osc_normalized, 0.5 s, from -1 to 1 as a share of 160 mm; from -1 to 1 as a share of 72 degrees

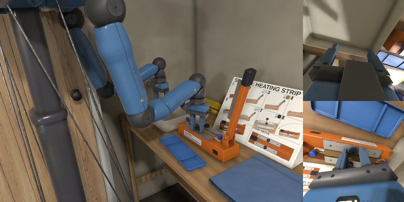R 470 -169 870, 0 0 -100, -32 95 0, 34. L 478 134 913, 0 0 -100, 0 -100 0, 94. Base. Camera -166 -844 1347, 48 81 -34, 84 -53 -8

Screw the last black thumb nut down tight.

[0.002, 0.000, 0.001, 0.001, 0.001, 0.767, 0.28, 0.000, 0.000, 0.000, 0.000, 0.000, 0.000, -1.00, 0.000, 0.000, 0.000]
